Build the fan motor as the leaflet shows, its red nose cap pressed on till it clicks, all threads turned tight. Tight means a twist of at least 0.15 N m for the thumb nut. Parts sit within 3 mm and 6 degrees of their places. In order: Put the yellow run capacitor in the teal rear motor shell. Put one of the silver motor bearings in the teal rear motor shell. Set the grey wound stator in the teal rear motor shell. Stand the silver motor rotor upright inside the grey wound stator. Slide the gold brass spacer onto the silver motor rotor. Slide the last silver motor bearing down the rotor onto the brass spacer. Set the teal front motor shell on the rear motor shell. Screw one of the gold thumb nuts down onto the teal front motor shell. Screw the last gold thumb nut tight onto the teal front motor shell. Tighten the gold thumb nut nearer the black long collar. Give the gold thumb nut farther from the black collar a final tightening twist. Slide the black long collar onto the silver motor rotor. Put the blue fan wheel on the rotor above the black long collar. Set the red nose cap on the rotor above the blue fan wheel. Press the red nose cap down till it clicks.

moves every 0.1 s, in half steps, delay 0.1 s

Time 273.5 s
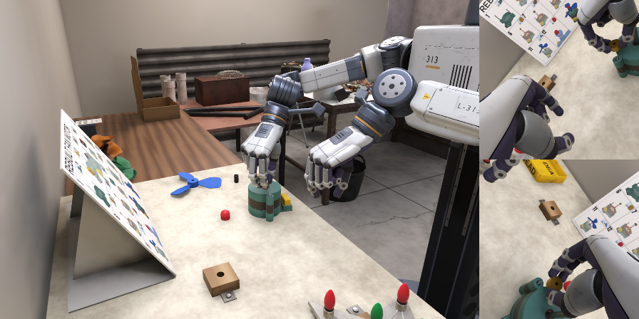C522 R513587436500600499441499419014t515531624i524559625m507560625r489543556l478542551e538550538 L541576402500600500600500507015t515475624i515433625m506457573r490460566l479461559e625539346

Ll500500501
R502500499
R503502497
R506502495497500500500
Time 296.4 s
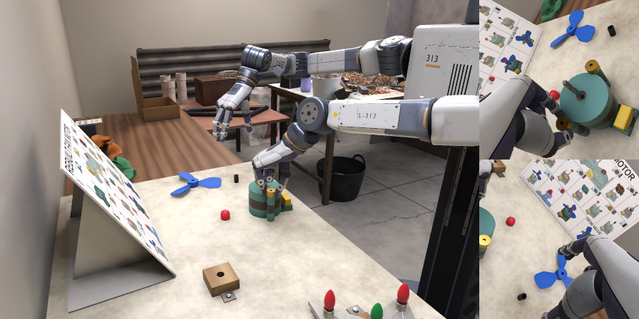C522 R495572488500600499428499431096t515489624i523604625m507604626r490540566l479538559e552537576 L516591434500600500590499457007t517469624i515438626m507456565r490459558l479460552e598530367

L502500499500438500500t499503500i499497500
L499500498500422500500t500505500i499496500
L498502501500416500500t500504500e473496536
L498500501500414500500t500501500i500497500m500500501r500500501l500500501
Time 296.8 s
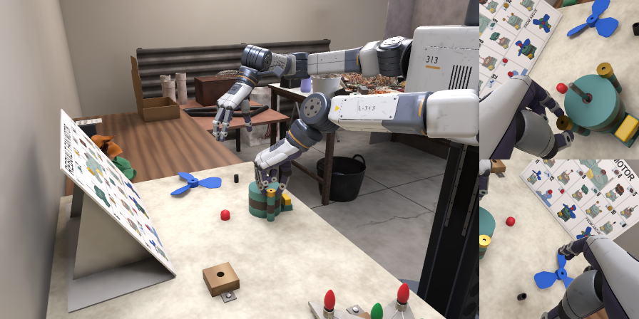C522 R495572488500600499428499431096t515489624i523604625m507604626r490540566l479538559e552538576 L517591434500600500600500491012t516472624i515435626m507456567r491460559l479460554e596529370

L498500501500414500500m500501503r500500502l500500502
L498500501500412500500t499499500i500500499m500502504l500500503e464504563
L500500500499414498500t499500500m500501504r500500505l500500503
L501500502499420498500t499495500i500506500m499499504r499500505l501501504
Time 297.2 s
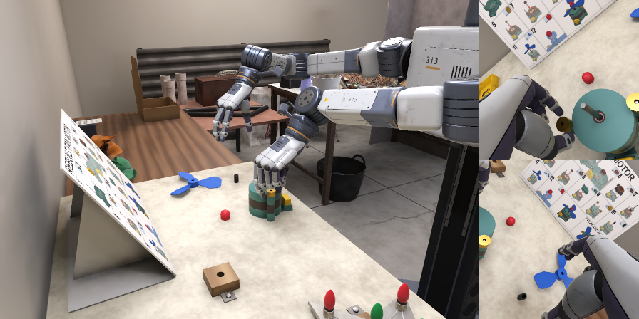C522 R495572488500600499428499431096t515489624i523604625m507604626r490540566l479538559e552538576 L516591434500600501585500552014t516474624i515432626m507457570r491460561l478460556e589529381

L501500502499442498500i500504500
L501500502499466498500i500505500r500499502
L500500500500490500500t501501500i501506500m500500501
L500500500500508500500
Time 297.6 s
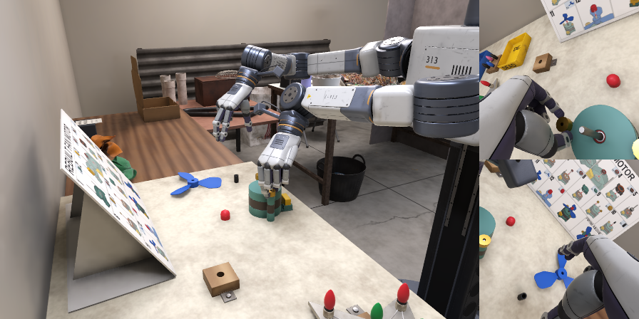C522 R495572488500600499428499431096t515489624i523604625m507604626r490540566l479538559e552538576 L517591434500600500555500583010t514471625i515437625m506456574r490460566l479461560e584531392

L499500498500530500500t501494499i501505499
L498502501500548500500t501487497i501507497m500500497r500500497l500500498e514486464
L501502502500566500500t500490498i500504498l501500497
L502500499500580500500t500492498m500500497r500500497
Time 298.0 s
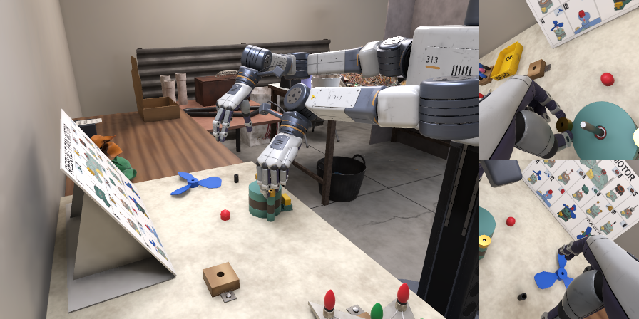C522 R495572488500600499428499431096t515489624i523604625m507604626r490540566l479538559e552537576 L516591434500600500570500572008t515471625i516439626m506456574r490460565l479461559e586530387

L500500497500586500500i501506498m500500497r500500497l501500497
L499500498502588499500t500492498i502509497m500500497e536490440
L500500500502588499500t499490497i501510497m500500497r500500497l500500498
L500500500500586500500t499489497i501511497m500500497r500500497l500500498
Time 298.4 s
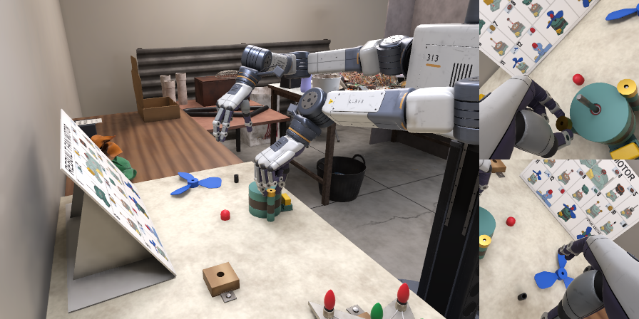C522 R495572488500600499428499431096t515489624i523604625m507604626r490540566l479538559e552537576 L516591434501600500598499518008t516470624i516438625m506456570r491460561l480461555e593528374

L502500499501580502500t499488496i502512496m500500497l500500498
Re500500500 L500500497503574500500t499487496i502513495e514490483
L499500498t500494499i501507498m500500499
L499498498500490500500t500501500i500501500m500500502r500500501l500500501
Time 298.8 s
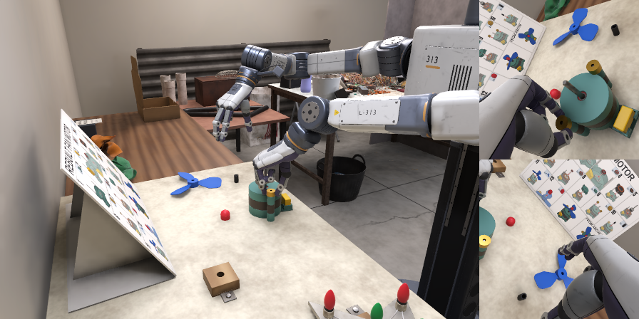C522 R495572488500600499428499431096t515489624i523604625m507604626r490540566l479538559e552538576 L517592434500600499591500460007t516468624i515437625m506456566r491460559l479461553e598528368

L500500500500448500500t500503500i500498500
L500500500500426500500t500504500i500497500e483492520
L500500500500418500500
L500500500500414500500t500501500e467498544
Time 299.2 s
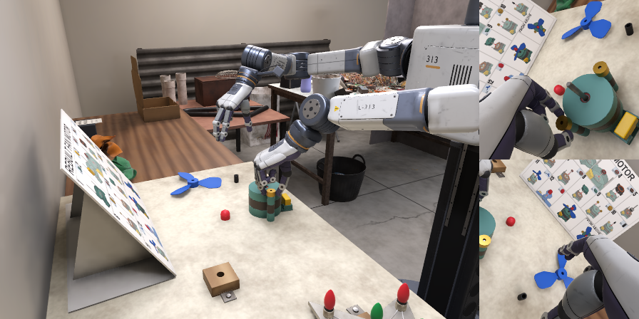C522 R495572488500600499428499431096t515489624i523604625m507604626r490540566l479538559e552538576 L517591434500600500600500493012t516472624i515435625m506456568r491460560l479461554e595526372

L498500501500414500500i500499500m500500502r500500502l500500502
L498500501500414500500t500501500i500499500e464502560
L501500502500414500500m500500502
L500500500499414498500t499499500i499501500m500500505r499500505l500500504
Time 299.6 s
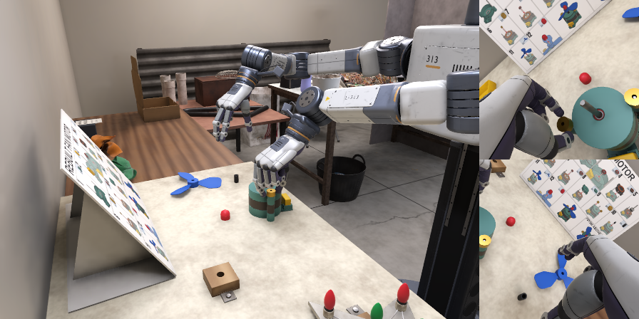C522 R495572488500600499428499431096t515489624i523604625m507604626r490540566l479538559e552538576 L516591434500600500589500546013t516473624i515433625m506456569r491460561l479461556e589526380

L500500503499430498500t499496500i500505500e473512563
L500502503499458498500t499498500
Lt500501500i500506500
L502500499500502500500i501506500
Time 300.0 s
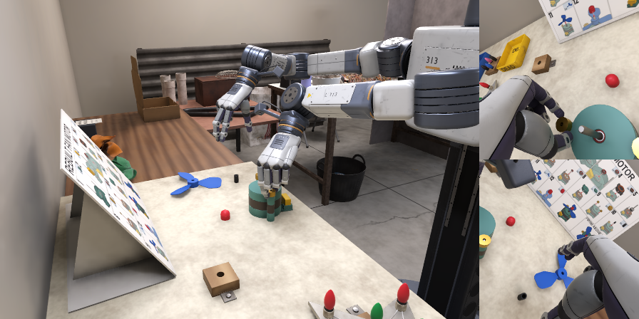C522 R495572488500600499428499431096t515489624i523604625m507604626r490540566l479538559e552538576 L516591434500600500556500583010t514472624i515437626m507456574r490460566l478461559e584528392

L502500499500520500500t501497499i501504499
L500500500500540500500t501490498i501508497m500500498r500499498l501500498
L501500502500560500500t501485496i502512495m500500497r500500497e522484449
L500500500500574500500t501488497m500500497r500500497l501500497
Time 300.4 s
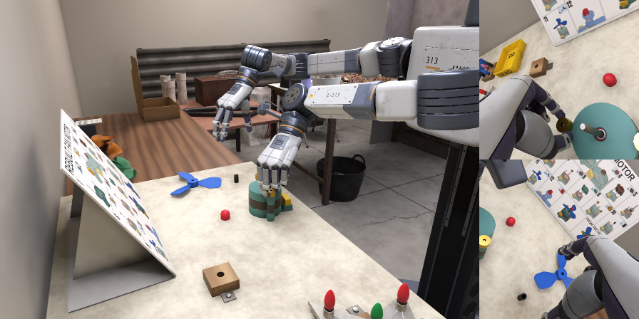C522 R495572488500600499428499431096t515489624i523604625m507604626r490540566l479538559e552538576 L516591434500600500567500574010t515472624i516439626m507456574r490460566l479461559e585528389

L502500499502584499500t500493499i501507498m500500497r500500497
L502500499502588499500t499492498i501508497m500500497r500500497l501499497e536494437
L501500502502588499500t499491498i502510497m500500497r500500497
L501500502500586500500t498490497i502512496m500500497r500500497l500500498
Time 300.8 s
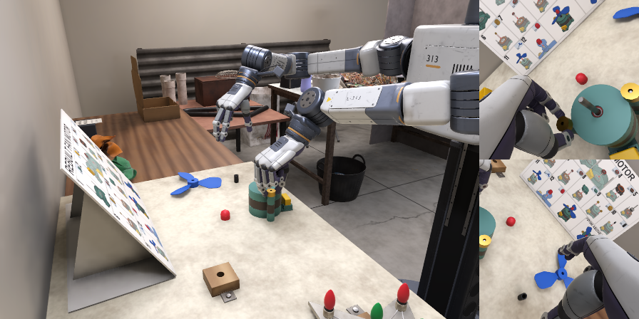C522 R495572488500600499428499431096t515489624i523604625m507604626r490540566l479538559e552537576 L516591434501600500597500524008t516471624i515438625m507456570r490460562l479461556e592525376

Re499500498 L503500500500584500500t498488497i502514496m500500497r500499497l500500498e527498464
Re499500498 L502500499502576499500t499488497i502515495m500500497l500500498e517488477
L500500497503556500500t500493498i502510497m500500499r500500499
L500500497503510500500t500499499i501503499m500500501r500501501l500500501e502488499
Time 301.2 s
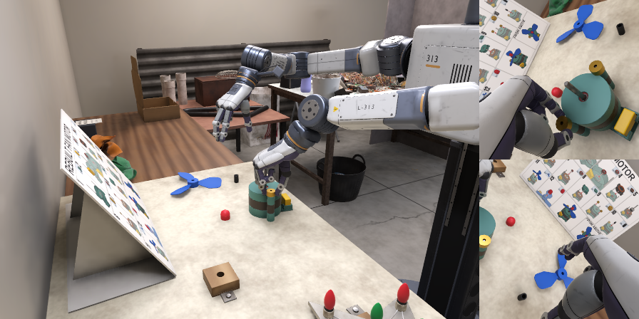C522 R495572488500600499428500431096t515489624i523604625m507604626r490540566l479538559e552537576 L516591434500600499593499464007t516469624i515438626m507456566r490459558l479460553e597524369

L502500499502464499500t500502500i500499500m500500502e494492508
L501500502499432498500t500504500i500497500e488516513
L500500500500414500500t500503500
L499500498500408500500t500501500
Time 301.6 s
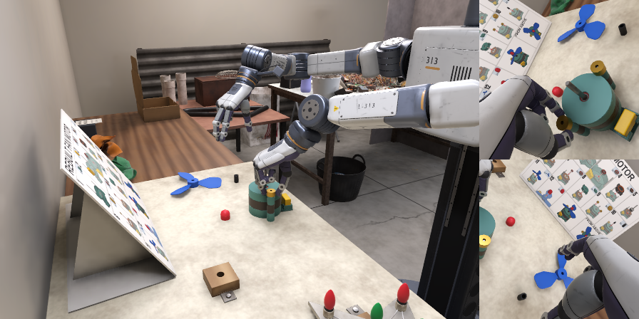C522 R495572488500600499428499431096t515489624i523604625m507604626r490540566l479538559e552538576 L517591434501600499598499479011t516472624i516435626m507456567r490460559l478460554e596524369

L498500501500408500500i500498500m500500501r500500501l501500501e463502555
L498500501498408501500i499498500m500501503r500500502l501501503
L498500501498408501500t499500501m500501504l500501504
L501502502499408498500r500500502e463512577
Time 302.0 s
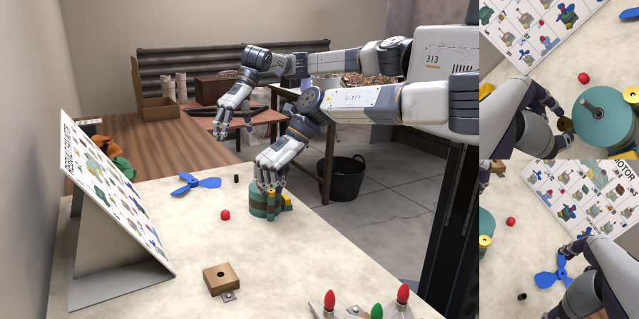C522 R495572488500600499428499431096t515489624i523604625m507604626r490540566l479538559e552537576 L516591434500600500590500545013t516473624i516433626m507456569r490460560l479461555e590526380

L501502502499420498500m499500502r500500502l500500502
L501500502499452498500m499500502r500500502
Lr500500502l501500501
L502500499t500501500m500500502r500500502
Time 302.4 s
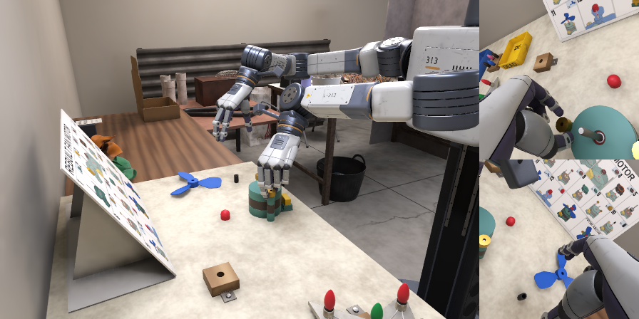C522 R495572488500600499428499431096t515489624i523604625m507604626r490540566l479538559e552538576 L516591434500600500554500584013t515473625i515432626m506457572r490460563l478461558e584529392

Ll500500501
Lt500494500i500506500r500499502
L497502500500502500500
L499502498500504500500t500494500i501506500
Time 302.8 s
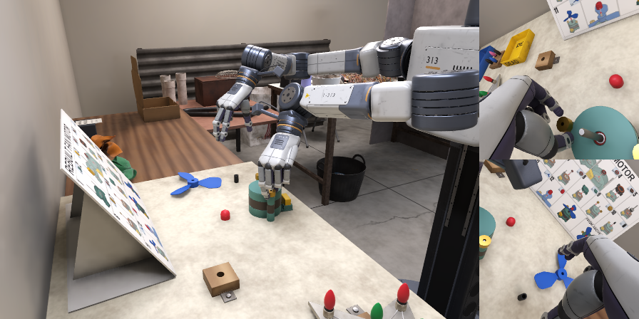C522 R495572488500600499428499431096t515489624i523604625m507604626r490540566l479538559e552538576 L517591434500600500553500585012t515473625i515433626m506457574r490460565l479461559e584529393

L500502497500506500500t501499499i501506500
L500502497500514500500t501494498i501505499
L499502498500532500500t500488497i501509497m500500498r500500498l500499499
L500502500500552500500t501481495i502513495m500500497r500500497l501500497e516486460
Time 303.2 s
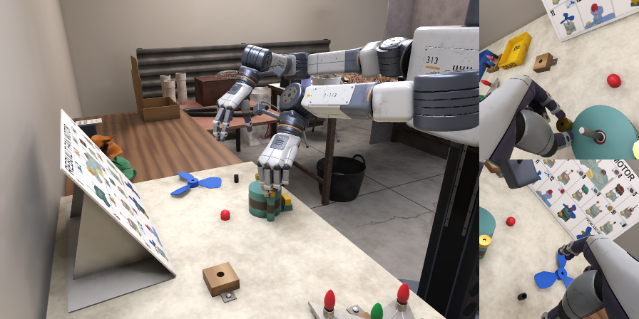C522 R495572488500600499428499431096t515489624i523604625m507604626r490540566l479538559e552538576 L517591434500600500558500581009t516472625i516439626m506457574r490460566l478461559e584529391

L499502498500570500500i502514495m500500497l501499497
L500502497500582500500t500483495m500500497r500500497
L500500497500586500500m500500497r500500497l501499498e538494433
L499500498500588500500m500500497l500500498
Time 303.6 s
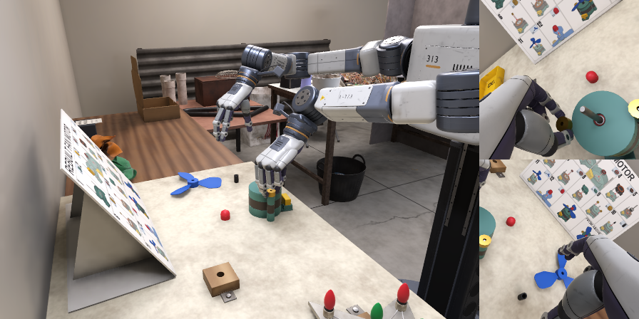C522 R495572488500600499428499431096t515489624i523604625m507604626r490540566l479538559e552537576 L516592434500600500589500546007t516470625i515439626m506457571r491460563l479460556e589527380

L500502497500588500500m500500497r499500497l500500498e534494450
L500500497502586499500
Re499498498 L500500497503582500500m500500497r500499497l500499498e521492472
L500502497503572500500t499487496i502513496r500500498
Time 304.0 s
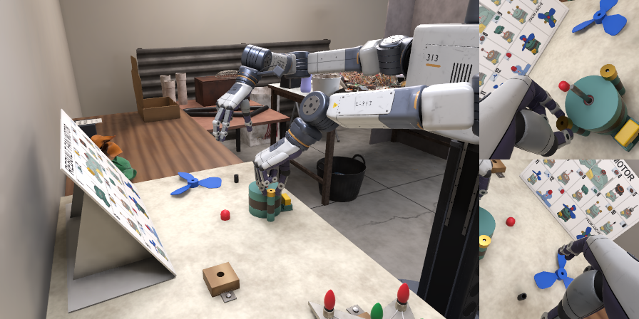C522 R495572488500600499428499431096t515489624i523604625m507605626r490540566l479538559e552537576 L516591434501600499599499483007t516469625i515438626m506456567r490460559l479460554e596525370

L500500497501530502500t500495499i501506499m500500499r500500499l501500500e506494492
L499500498500480500500t500501500i500499500m500500502r500500502l500501501
L500502500500444500500t499503500i500498500
L499502498500428500500t499505500i499496500r500500501
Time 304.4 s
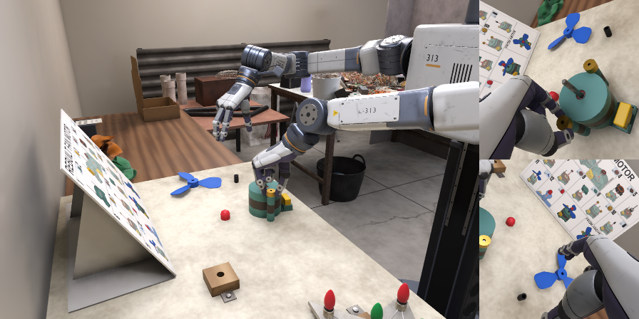C522 R495572488500600499428499431096t515489624i523604625m507604626r490540566l479538559e552537576 L516591434500600500595499468009t517470625i515436626m506456567r490460559l479460553e596524369

L500500500500420500500t499505499i499496499m500500502r500500502l500500502e475494535
L498498501500416500500t499502499i500497499m500500505
L500498503498414501500t499500500m500500505r500500502
L500498503500414500500i501500500m500501503r500500502l500500502e463500564
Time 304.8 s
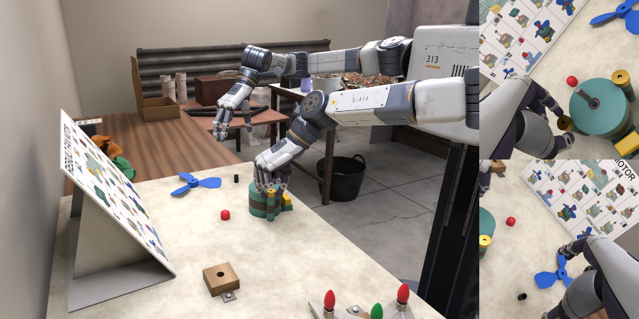C522 R495572488500600500428500431096t515489624i523604625m507604626r490540566l479538559e552537576 L516592433500600500598500518015t516474624i515432625m507456570r490460561l478460555e593523375

L501502502500414500500i500501500m500500502r500500502
L500500500500414500500t500497500m500500502r500500504l501501504
L500500503499434498500t500494500i500504500
L500500503499460498500t501499500i500504500
